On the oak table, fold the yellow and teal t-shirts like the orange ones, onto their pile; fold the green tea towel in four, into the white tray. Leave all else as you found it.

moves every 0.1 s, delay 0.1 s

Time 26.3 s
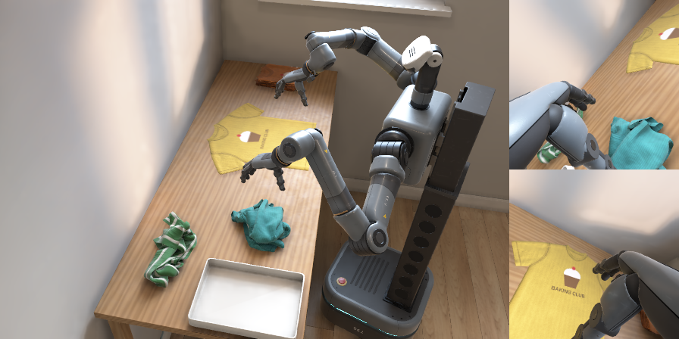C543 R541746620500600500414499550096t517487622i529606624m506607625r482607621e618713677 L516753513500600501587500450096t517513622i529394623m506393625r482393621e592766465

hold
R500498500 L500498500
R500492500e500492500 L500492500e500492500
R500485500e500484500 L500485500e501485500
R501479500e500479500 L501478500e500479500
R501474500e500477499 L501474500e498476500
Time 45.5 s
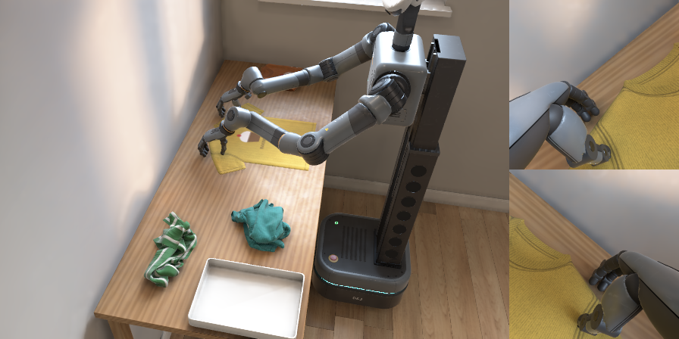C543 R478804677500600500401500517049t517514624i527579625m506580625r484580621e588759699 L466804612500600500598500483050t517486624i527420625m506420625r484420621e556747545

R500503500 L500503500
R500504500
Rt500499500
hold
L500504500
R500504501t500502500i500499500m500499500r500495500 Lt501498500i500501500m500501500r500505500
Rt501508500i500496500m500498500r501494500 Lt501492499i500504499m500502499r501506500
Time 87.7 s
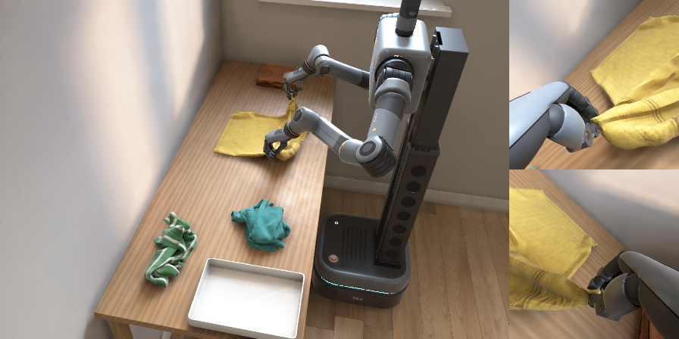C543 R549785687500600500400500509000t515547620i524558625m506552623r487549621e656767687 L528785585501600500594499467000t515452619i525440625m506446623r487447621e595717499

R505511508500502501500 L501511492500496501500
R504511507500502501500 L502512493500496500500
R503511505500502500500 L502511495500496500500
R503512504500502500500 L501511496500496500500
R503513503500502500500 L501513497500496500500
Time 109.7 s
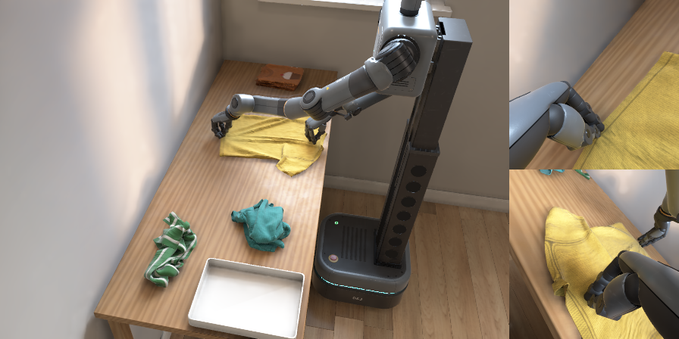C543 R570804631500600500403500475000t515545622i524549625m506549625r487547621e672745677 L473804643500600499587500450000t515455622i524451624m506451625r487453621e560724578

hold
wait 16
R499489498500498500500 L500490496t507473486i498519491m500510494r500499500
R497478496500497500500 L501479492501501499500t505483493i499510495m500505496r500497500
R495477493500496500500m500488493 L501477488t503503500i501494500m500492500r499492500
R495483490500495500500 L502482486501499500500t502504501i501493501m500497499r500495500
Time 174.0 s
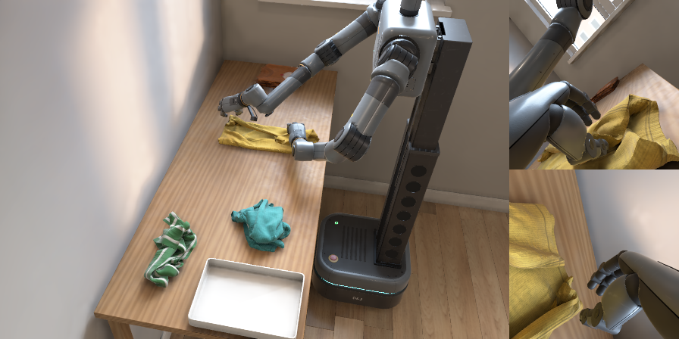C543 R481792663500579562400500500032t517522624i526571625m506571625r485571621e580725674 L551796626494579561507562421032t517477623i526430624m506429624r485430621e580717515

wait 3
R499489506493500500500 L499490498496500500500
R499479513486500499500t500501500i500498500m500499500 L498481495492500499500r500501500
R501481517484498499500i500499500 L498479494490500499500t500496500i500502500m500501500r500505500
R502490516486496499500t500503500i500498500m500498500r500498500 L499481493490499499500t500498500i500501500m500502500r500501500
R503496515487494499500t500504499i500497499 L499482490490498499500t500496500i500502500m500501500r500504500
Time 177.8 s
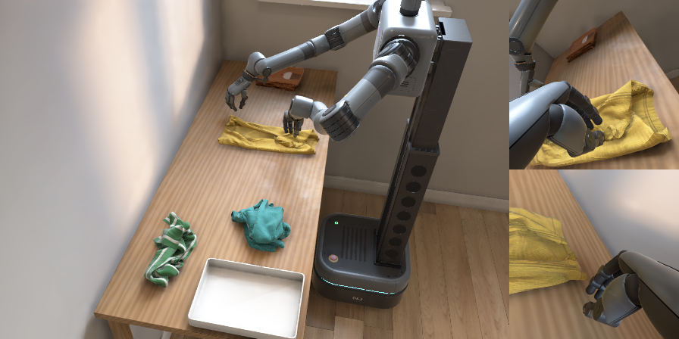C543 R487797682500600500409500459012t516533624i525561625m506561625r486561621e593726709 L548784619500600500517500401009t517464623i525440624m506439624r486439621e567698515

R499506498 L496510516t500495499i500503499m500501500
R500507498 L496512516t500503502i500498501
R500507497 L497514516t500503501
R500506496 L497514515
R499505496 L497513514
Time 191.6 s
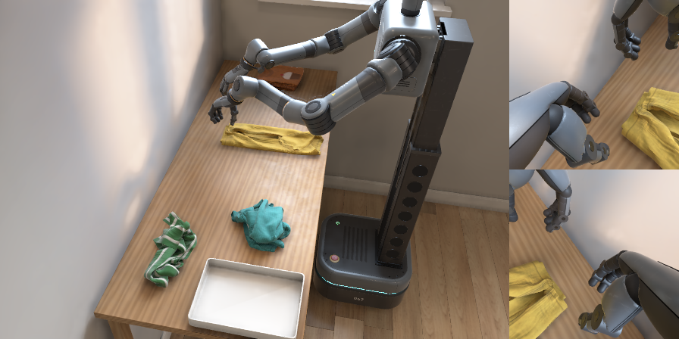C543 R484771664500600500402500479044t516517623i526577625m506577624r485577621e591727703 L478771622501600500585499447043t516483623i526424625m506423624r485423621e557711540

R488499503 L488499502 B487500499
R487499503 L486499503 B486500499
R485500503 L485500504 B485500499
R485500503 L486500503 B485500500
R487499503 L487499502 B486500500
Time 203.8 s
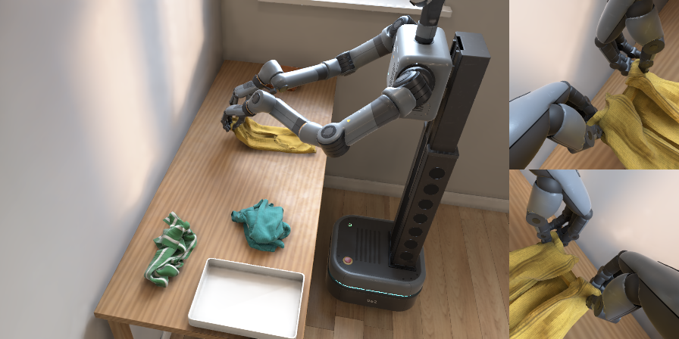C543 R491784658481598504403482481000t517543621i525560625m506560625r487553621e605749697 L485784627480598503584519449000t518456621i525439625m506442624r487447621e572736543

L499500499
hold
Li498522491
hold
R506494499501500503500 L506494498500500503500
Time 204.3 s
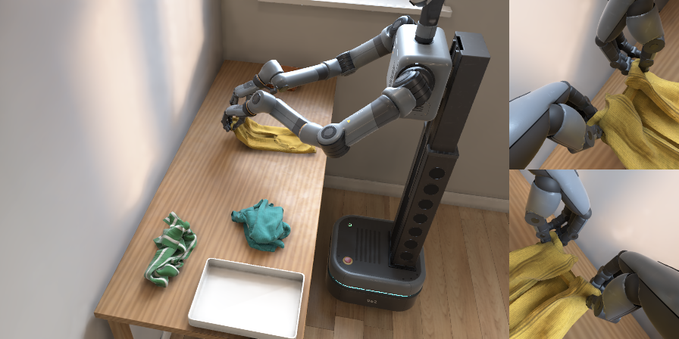C543 R491784658481598504404482481000t517543621i525560625m506560625r487553621e606750697 L485784627480598503584519449000t518456621i525439625m506442624r487447621e572736543

R513487497502500507500 L513486497501500507500t504473486e507502484
R518483495502500509500 L518482496502500509500e510503480
R521482494502500510500 L521482495502500509500r500501500
R521484495502500509500 L521484495502500509500m500510495
R520486495502500509500 L520486496502500509500
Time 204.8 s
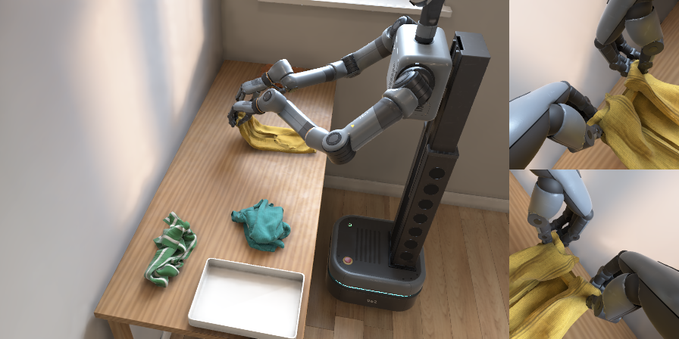C543 R497777656469595506407470480000t517544621i525560625m506560625r487553621e613754700 L492777626469595505581530449000t518456621i525439625m506442624r487447621e576738535

R520488495502500509500e521510507 L520489497501500509500i498523490m500511495
R521490495502500509500e522510506 L522490496501500509500
R523492496502500509500e523510504 L523491496502500509500
R524493496501500509500 L524492496502500509500
R524494495501500508500 L524494495501500508500t504473485
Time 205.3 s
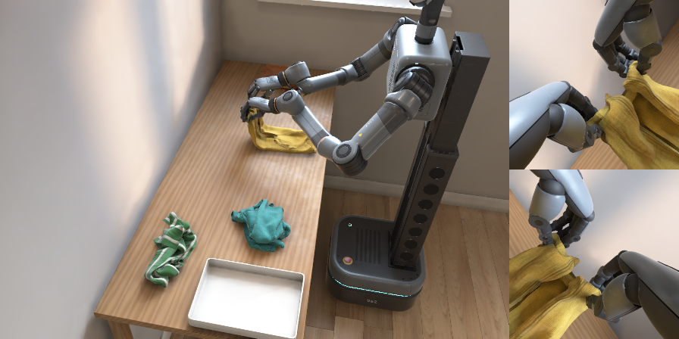C543 R508771654453588509413455479000t517544621i525560625m506560625r487553621e625760703 L503771624453588508575545451000t518456621i525439625m506442624r487448621e585743527

R524495495502500508500 L524495495501500508500
R525495495502500508500 L525496495502500508500
R525496496502500508500 L526497495502500509500e519507488
R525498496502500508500 L525497495501500509500e519506489
R525500496501500508500 L525499496501501508500e520507491
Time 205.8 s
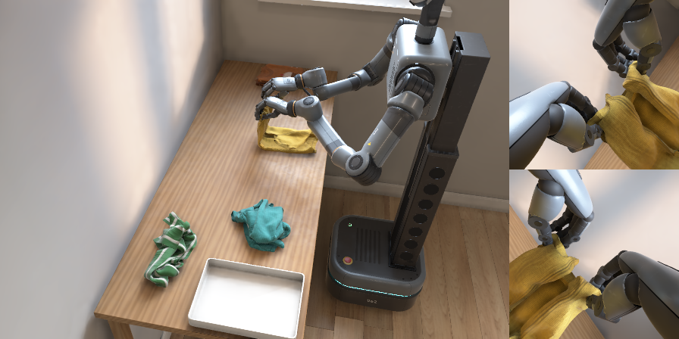C543 R521767651440579511421443478000t517544621i525560625m506560625r487553621e639765703 L516767622439579511566558452000t518456621i525439625m506442624r487448621e595748521

R525501496501500507500 L525502496501501507500e520507492
R524504496501500506500 L524505495501500506500e520506492
R523506496501500506500r500499500 L524506495501500505500e519505493
R524508495501500506500 L524508495501500505500e520504493
R524509495501500506500e530500495 L524509495501500506500e519504493
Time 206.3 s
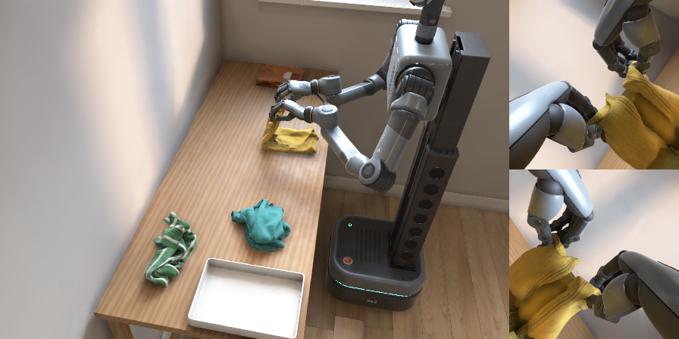C543 R534768649430570513429433476000t517544621i525560625m506560625r487553621e655768701 L529768619430570513558566453000t518455621i525439625m506442625r487448621e606751517

R524510496501500506500e528499496 L524510496501500506500e518503494
R523511497501500506500e527498497 L523511496501500506500e516502494
R522511497501500505500e523496499 L522512496501500505500
R520512496501500504500e518495502 L520512496501500504500
R520514496501500503500e515494505 L520514496
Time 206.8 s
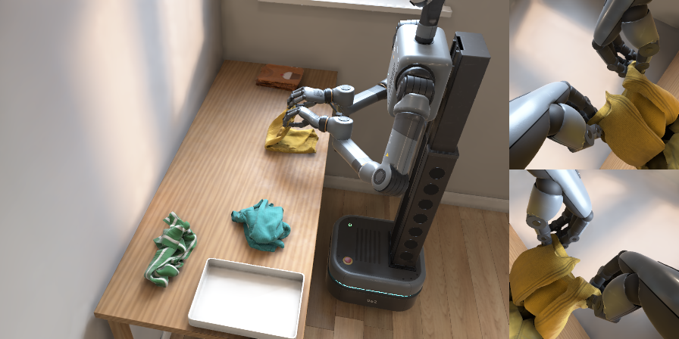C543 R547773647423562514437427475000t517544621i525560625m506560625r487552621e671768699 L542773617423562514551573455000t518455621i525439625m506442625r487448621e616752513

R519515496501500502500 L519515496500500502500
R519516497500500502500 L519516496500500502500
R518517498500500502500 L518517496500500502500
R517518497 L517518496500500502500
R511512498500500501500 L511512498
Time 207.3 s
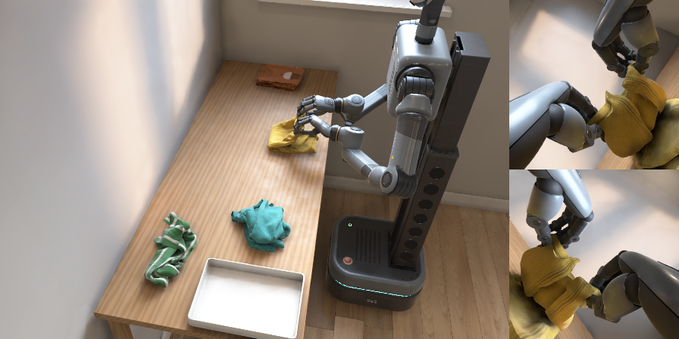C543 R558782645420558514440424474000t517544621i525560625m506560625r487552621e677764703 L552781615420558514547576455000t518455621i525439625m506442625r487448621e622753512

L505505499
hold
L499500500
hold
hold
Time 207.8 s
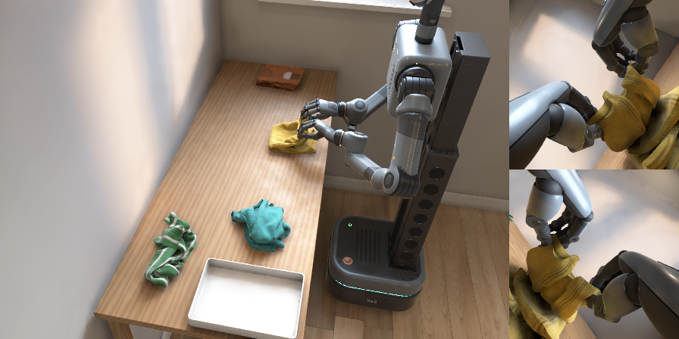C543 R560785644419557514441423474000t517544621i525560625m506560625r487552621e678764704 L555785615420558514547576455000t518455621i525439625m506442625r487448621e623753512

hold
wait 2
R503504500500500499500 L502503499500500499500
R505508499500500498500 L505507499500500498500
R506509499500500497500 L506509499500500497500
R507509499500500497500 L507508499500500497500
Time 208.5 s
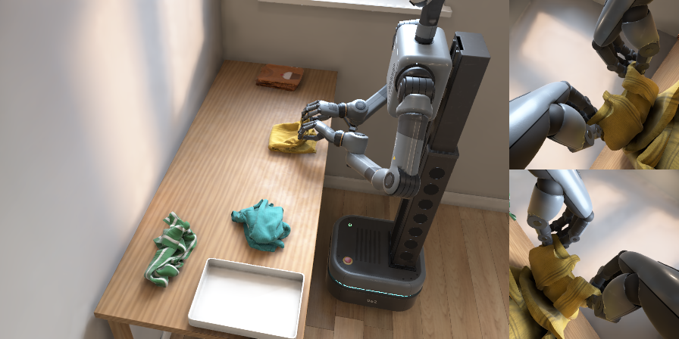C543 R562787644420559514440425474000t517544621i525560625m506560625r487552621e679763704 L557787615421559514548575455000t518455621i525439625m506442625r487448621e624753512

R507509499500500497500 L507509499499500497500
R506509499499500497500 L506509499499500498500
R506509499499500497500 L506509499500500498500
R506508499500500497500 L506508499500500497500
R504505499 L504505499
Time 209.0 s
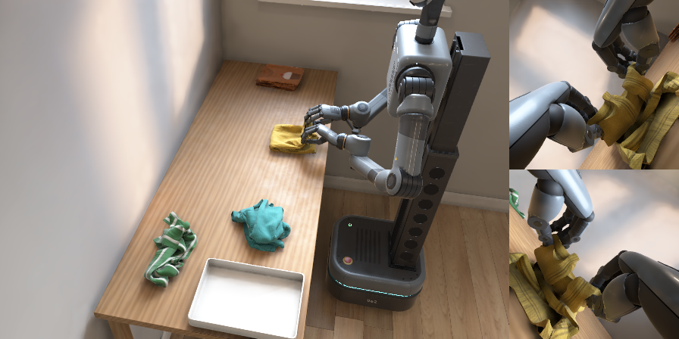C543 R565792643424563514435428475000t517544621i525560625m506560625r487552621e681763703 L560791614424563514552572455000t518455621i525439625m506442625r487448621e626754512

L501501499
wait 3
Ri498478491
Rt503520490i499482493m500491496r500503500 Lt503480489i498519492m500508496r500498500
Rt501502498i500495497m500500498r499509500 Lt500498498i500506497m500498499r499491500
Rt500484502i501508499m500509499r499513500 Lt499517502i501494499m500489500r499484500
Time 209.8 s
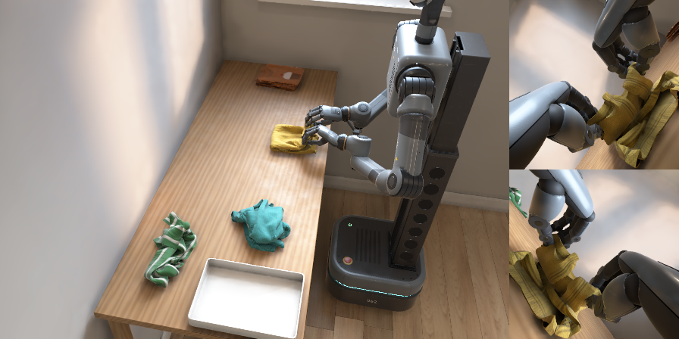C543 R566793643425564514435429475000t517544621i525560625m506560625r487554621e682763703 L561792614425564514553572454000t518456621i525439625m506442625r487447621e626754511

Rt500479503i501511500m500511500r499515500 Lt499522503i501490500m500487500r499488500
Rt500478503i501512501m500510501r499510500 Lt499523502i501488500m500489500r499490500
Rt500489501i501506500m500504500r499506500 Lt500511501i501494500m500495500
Rt500497500m500501500 Lt500503500i500499500m500499500
Rt500501500i500499500 Lt500499500
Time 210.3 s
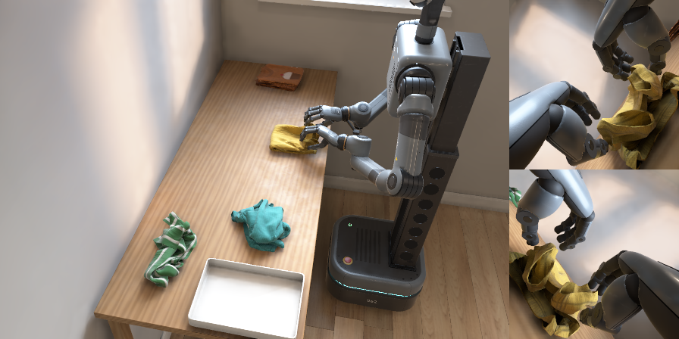C543 R566793643425564514435429475033t517521624i526571625m506571624r485570621e682763703 L561792614425564514553572454034t517479623i526429624m506429624r485430621e626754511

hold
hold
hold
hold
hold
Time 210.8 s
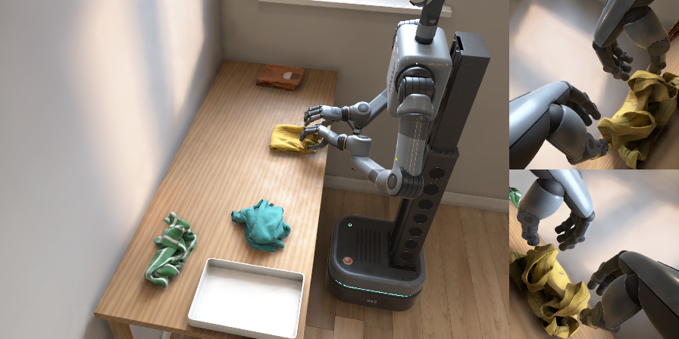C543 R566793643425564514435429475032t517522624i526570625m506571625r485571621e682763703 L561792614425564514553572454032t517478623i526429625m506429624r485430621e626754511

hold
R504502500498500494500 L504503499499500494500
R508503499497500488500 L508505498497500488500
R510503498497500486500 L510504498497500486500
R510503498497500487500 L510504498497500487500
R510504498497500488500 L510505498498500488500e502497497
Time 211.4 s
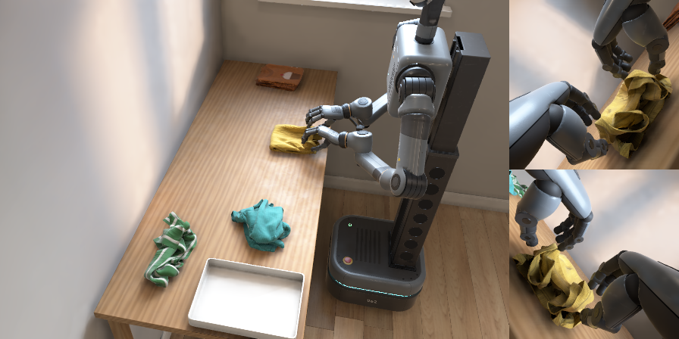C543 R570794643436576511424440477032t517522624i526570625m506571625r485571621e687762699 L564794613436576511564561452032t517478623i526429625m506429624r485430621e629753510

R510504499498500489500 L510504498498500489500
R511503499498501490500 L511503498498500490500
R512503497498500491500 L512502498498500491500
R512502497499500492500 L512502498498500492500
R512502498500500494500 L512502498499500494500
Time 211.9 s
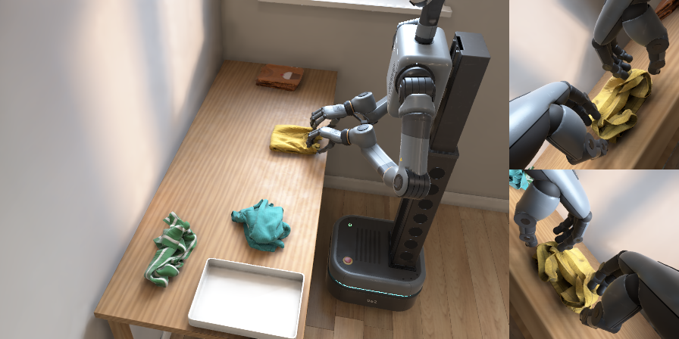C543 R576797642452587508413454479032t517522624i526570625m506571625r485571621e691762697 L571797612452587509574545450032t517478623i526429625m506429624r485430621e631751509

R512501498499500495500 L512501497499499496500
R511501498499500496500 L511500498499499496500
R507500498 L507500499
hold
hold
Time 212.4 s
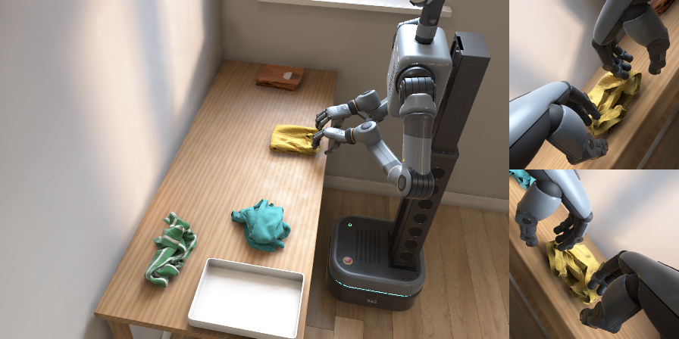C543 R582797641458591507410460480032t517522624i526570625m506571625r485571621e693760697 L576797611458591507577540450032t517478623i526429625m506429624r485430621e633751508

hold
hold
hold
hold
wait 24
R496495501500500499500t500502500i500499500m500499500r500499500 L493495497500501499500
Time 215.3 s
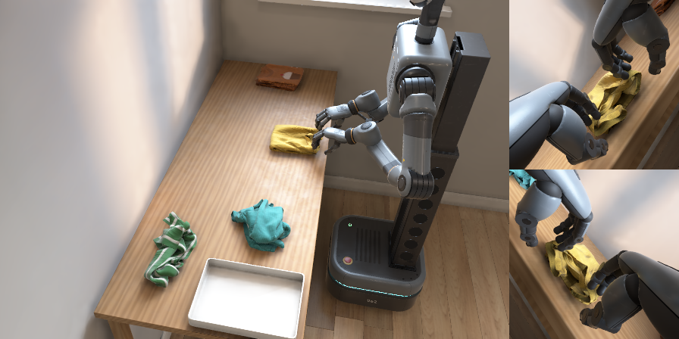C543 R581797640458591507410460480032t517522624i526570625m506571625r485571621e693760697 L576797611458591507577540450032t517478623i526429625m506429624r485430621e633751508

R491489502500500498500t500504500i500498500r500495500 L486491494500501498500
R488487502500500498500t501512497i499493498m500497499r501494500 L483489492500500498500
R488489502499500498500t500504500i500496500m500495500r500497500 L483489492499500498500e487490494
R489491502499500498500t500504499i500497500m500498500r500497500 L484490492499500498500e486489494
R490492502500500498500t499497501i500501501r500499500 L484491492500500498500i500499500r500499500
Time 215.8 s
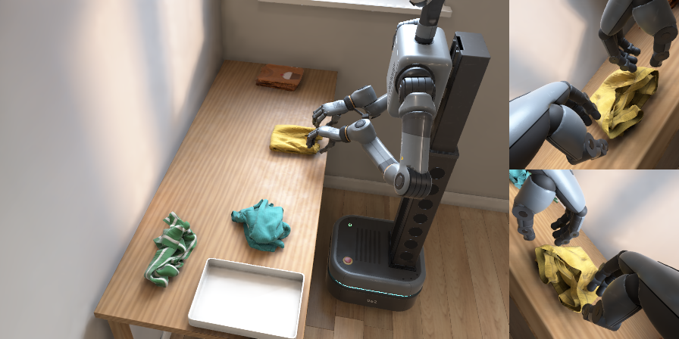C543 R577793641461592507409463480020t518531622i525565624m506568624r486566621e688762698 L570793608461592507578537449032t517478623i526429625m506429624r485430621e629747505

R490495502500501497500t499500500i500499500m500499500 L483492492500500497500
R489497502499501497500t500506499i500496499m500497500 L483492492499501497500t500501500m500499500r500498500
R487498500499501498500t500499500i500499500m500499500 L482492491499501497500i500499500r500499500
R487498499499502498500t501505499i500497499m500499499r500499500 L482492491499501496500t500502500i500499500m500498500r500499500
R487498499499502498500t500498501i500500501m500498500 L482492491499501496500i500499500r500499500
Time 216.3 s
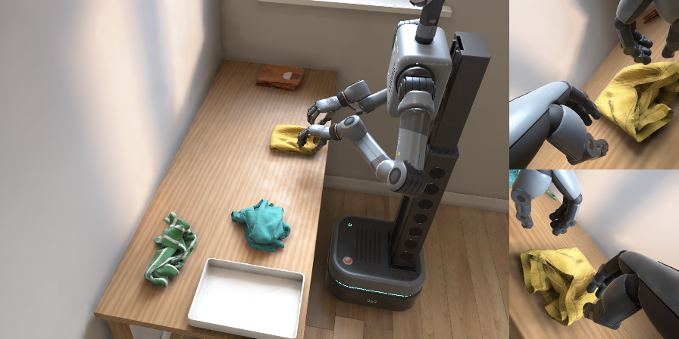C543 R571790642465594506407467482015t517532623i525563624m506565624r486565621e681766697 L561789603466594506579532448033t517478623i526428625m506428624r485428621e622740501

R487498498499502498500t500502500i500499500m500499500r500498500 L482493490498501496500i500498500r500498500
R487499497499502498500t501509498i500495499m500497500 L482493490498501496500i500499500m500499500
R487499496499502498500t500500501i500499500m500498500 L482493491499501496500t500502500i500498500m500499500
R488499496499502498500t500501500i500498500m500499500r500499500 L482493491499501496500i500499500m500499500r500499500
R489499496499502498500t499496502i500501501m500499501r500499500 L482494490499501496500i500498500m500498500r500499500
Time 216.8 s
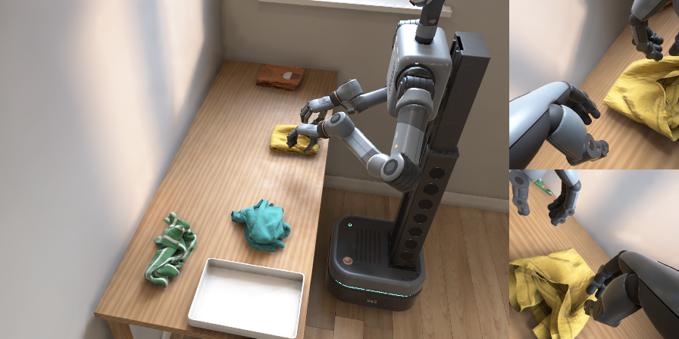C543 R564790641469595506406470486008t518537622i525560624m506563624r486563621e673770693 L551785598474596505580524446037t517480623i526426625m506426624r485426621e615731499

R489499495499502498500t500501500r500499500 L481495491499501496500i500499500r500499500e487480496
R490499495499502497500t500505498i500498499m500498499r500498500 L481497491499501496500t500502500i500499500r500498500
R491499495499502497500t500501500i500499500m500499500r500499500 L481498492499502496500m500499500
R493500494499502498500t500498501m500499500 L481498493499502496500i500499500m500499500
R494502494499502498500i500501501 L479499493498501496500i500499500
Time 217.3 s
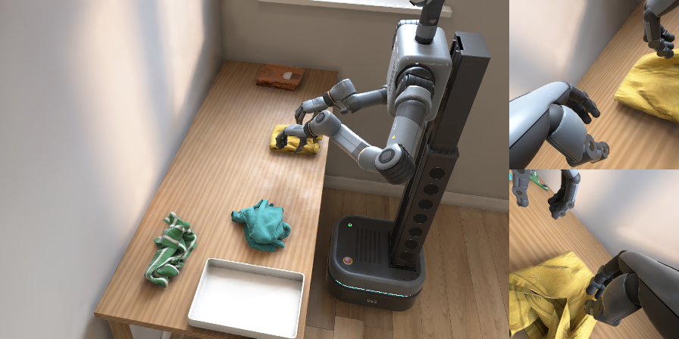C543 R558789638474597505404475490007t517537622i525559624m506561624r486561621e665772688 L541783593482598504580517443041t517482623i526425625m506424624r485424621e609722497

R494505493499503497500m500499500 L477500493498501495500t500501500i500498500m500499500r500499500
R493508492499503497500 L474500492499502494500m500499500
R494510492499503497500 L474499493499502494500t500502500m500498500r500498500
R495511492498503497500 L476499494499502494500i500499500
R496511493498503498500e494501495 L481499496499502494500i500499500
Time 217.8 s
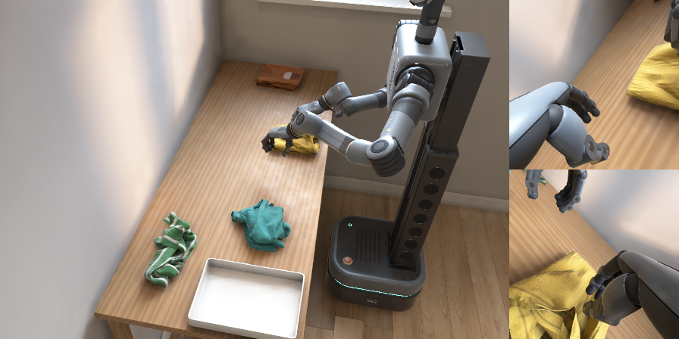C543 R555793633480598504402480496010t517533624i525560625m506560625r486561621e660774681 L528783589493600501579506440045t517484623i526423625m506422625r485422621e599716500

R499509496499503498500e494500500 L488499497499501495500
R503506498e496500504 L494499499499501496500
R511504497500501499500e505499504
R518503497
R522502496
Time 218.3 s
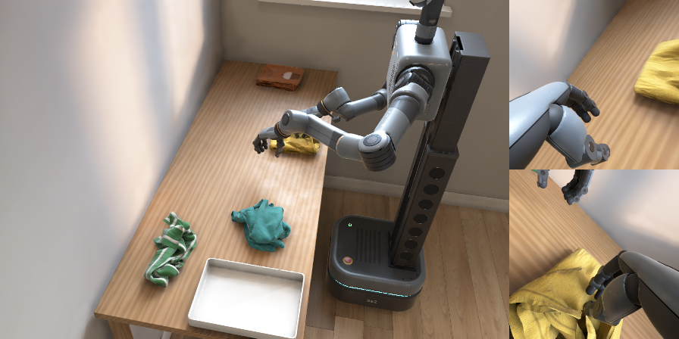C543 R557797631483598504401483500010t517534624i525560625m506560625r486561621e661774682 L523783588500600500578500438046t516484623i526422625m506422625r485422621e595714502

R523503496
R521503496 L500500500
R520503496
R520502496
R520501496
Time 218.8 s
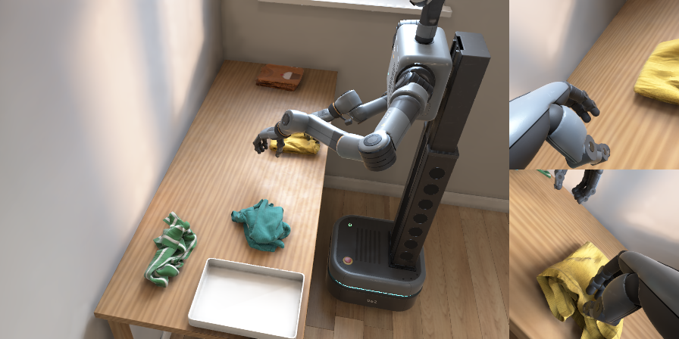C543 R568798629483598503401483500010t517534624i525560625m506560625r486561621e669773683 L523783587500600500578500438046t516484623i526422625m506422625r485422621e596714502

R520501496
R519501497
R511501498
R504500499
hold
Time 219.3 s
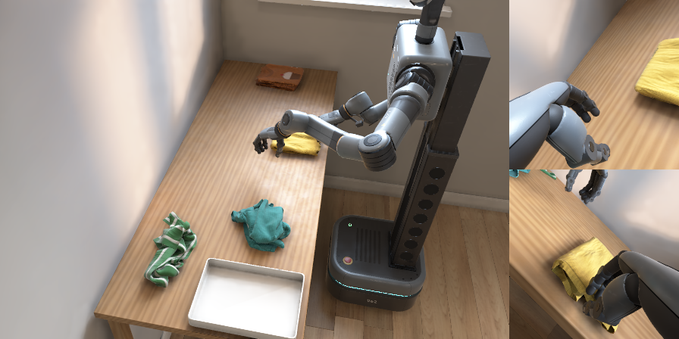C543 R578799628483598504402483500010t517533624i525560625m506560625r486561621e677771684 L523783587500600500578500438046t516484623i526422625m506422625r485422621e596714502

hold
hold
hold
R496490507 L500500510
R491481513499500500500t500498500i500502500m500502500r500502500e492501506 L501500520500501500500
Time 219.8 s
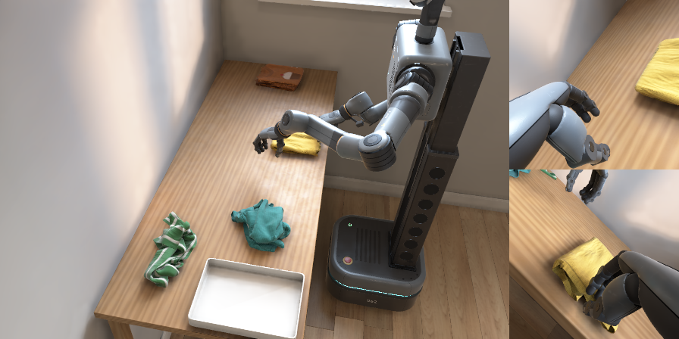C543 R578799628483598504401483500010t517533624i525560625m506560625r486561621e677771684 L523783588500600500578500438046t516484623i526422625m506422625r485422621e596714502

R488480516t500495500i500505500m500505500r500505500 L501500524500502500500
R487483517t500498500i500502500m500502500r500501500 L501500522499502500500
R486487517500500498500t500494500i500505500m500505500r500505500 L502501519500502500500
R484490516499501497500t500498500i500501500m500501500r500501500 L503501517500503500500
R481493517499501496500t500494500i501505500m500505500r499506500 L502501514
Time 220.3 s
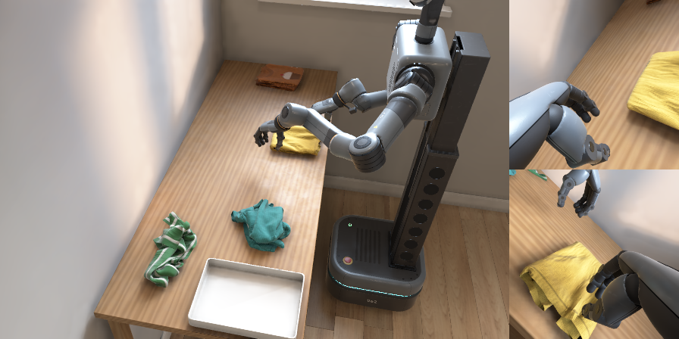C543 R570789637485599502401485501020t517529624i525565625m506565625r486565621e672771686 L524783599500600500576500435046t516484623i526422625m506422625r485422621e590720507

R479494519499501496500t500499500i500501500m500501500r500501500 L501501514500502500500
R478494519499501496500t500495500i501505500m500506500r500505500 L501502513500502500500
R477495518500501495500t500499500i500501500m500501500r500501500 L502502512500502500500
R476495517500502495500t500494500i501506500m500506500r500505500 L502502512500503500500e494502506
R475496515499502496500t500499500i500501500m500501500r500501500 L502502512e494502506
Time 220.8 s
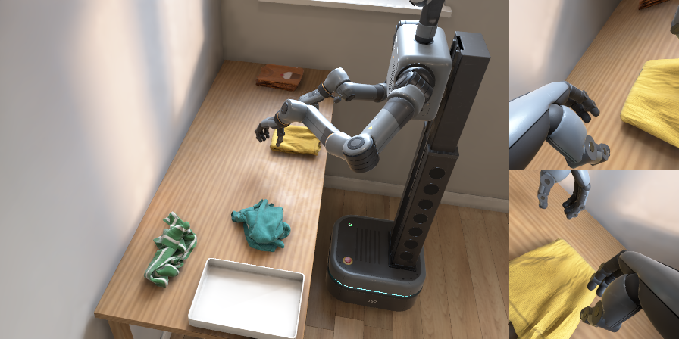C543 R559786646494600501400494503029t517524624i526569625m506570625r485570621e660773686 L525784606500600499573500432046t516484623i526422625m506422625r485422621e587724511

R475497513499501496500t500494500i501506500m500505500r500505500 L502503512500502500500
R476498511499501496500t500499500i500501500m500501500r500501500 L502504513500502500500
R477501508t500495500i500505500m500505500r500505500 L502505514501502500500
R477504505500501499500t500499500i500501500m500501500r500501500 L503507515
R477508503500501500500t500496500i500503500m500504500r500504500e482497502 L503510514500501500500
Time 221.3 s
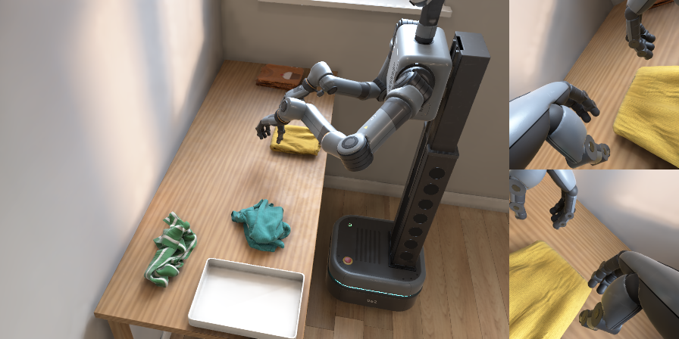C543 R544786652501600499400501505040t517519624i526575625m506575625r485575621e644773684 L526787614500600500571500429046t516484623i526422625m506422625r485422621e583728516

R477513501500501500500t500499500i500501500m500501500r500501500e483495507 L503514514
R477517500t500497500i500503500m500503500r500503500e484495505 L504517516500501500500
R479518498500501501500e487497500 L503516515
R487512498 L502511509
L501503503
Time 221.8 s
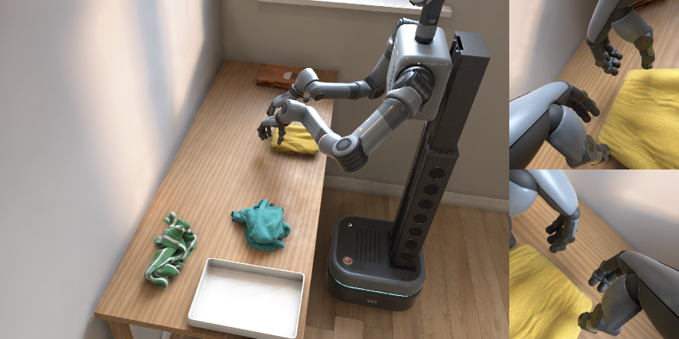C543 R534794652501600500400501507046t517516624i526578625m506578625r485578621e637771686 L527794621500600500570499428046t517484623i526422625m506422625r485422621e582733522

hold
hold
hold
hold
R499505499 L499505500
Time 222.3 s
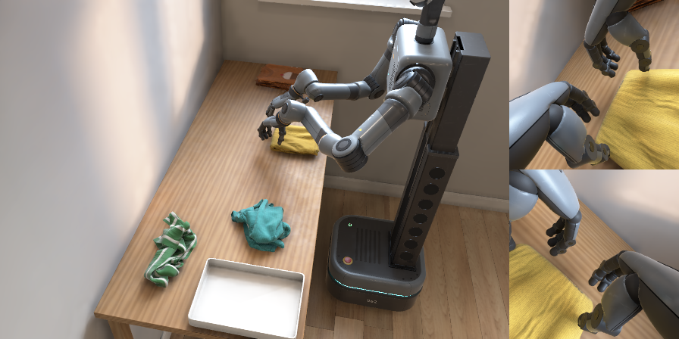C543 R533794652500600500400500507046t517516624i526578625m506578625r485578621e637771685 L527794622500600500570500428046t517484623i526422625m506422625r485422621e582734523

R499512499 L498513502
R499518499 L497519503
R499520500 L497520504
R499516500 L498516503
R500509500 L499509501
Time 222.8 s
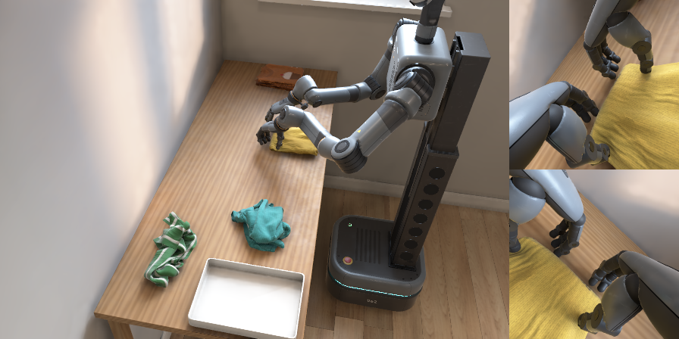C543 R533802651500600500400500507047t517515624i526578625m506578625r485578621e638771685 L526803623500600500570500428047t516485623i526422625m506422625r485422621e582738526

L500504500
L500503500
R500503501 L500503500
Lt501501501
L500503500
Rt501499500
hold
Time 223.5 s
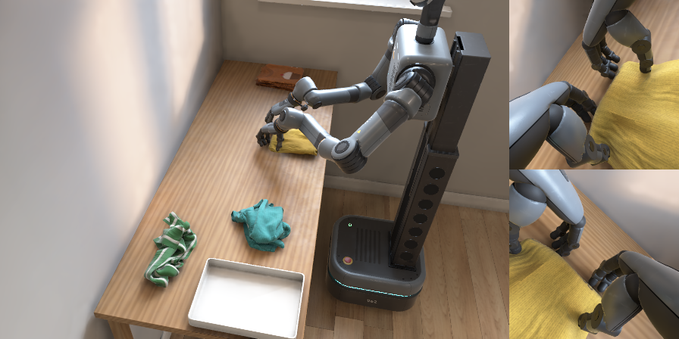C543 R533802651500600499400500507046t517516624i526578625m506578625r485578621e638771685 L526803623500600500570500428047t517485624i526422625m506422625r485422621e582738526

R500503500
Rt500502500i500498500m500499500r500495500 Lt500498500i500501500m500501500r500505500
Rt500508499i500495499m500498499r501494500 Lt501492499i500505500m500502500r501506500
Rt500503500i500498500m500499500r500497500 Lt500497500i500502500m500501500r500503500
R500503501t501508499i500496499m500497499r500497500 L500502500t501490499i500505500m500503500r500503500
Rt501500500i500499500m500499500r500500499 L499502500t501500500i500501500m500501500r500500499
R499503501t501510499i500494499m500498500r500497500 L499503500t501490498i499507499m500503499r500504500
